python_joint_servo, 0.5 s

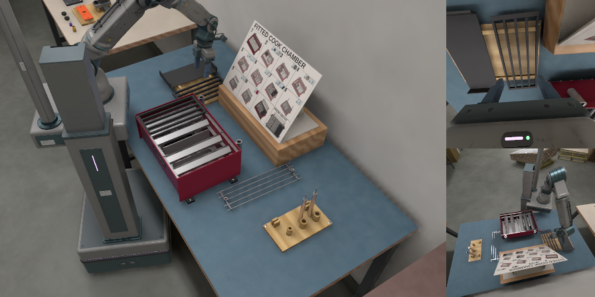R joints 96 41 32 104 -27 53 16, 196 -448 146, -8 15 -98, -91 -41 1, 73. Torso joints 542. Base. Camera -1284 -351 1252, 67 -9 -74, -13 -99 0
arm.servo_j([1.674, 0.714, 0.553, 1.824, -0.474, 0.925, 0.274])
arm.gripper.move(0.073)
torso.move(0.542)
base.move(0.000, 0.000, 0.000)

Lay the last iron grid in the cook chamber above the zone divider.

arm.servo_j([1.617, 0.880, 0.471, 1.817, -0.576, 0.772, 0.345])
